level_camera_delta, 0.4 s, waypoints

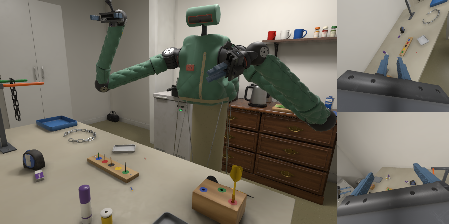R -313 -210 1026, -13 17 -98, -99 6 15, 110. L 154 44 725, -87 40 -28, 12 72 68, 24. Camera 1210, 0 24 97, 100 -2 0

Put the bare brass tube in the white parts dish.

R500500500500500500500 L419554495450526460500
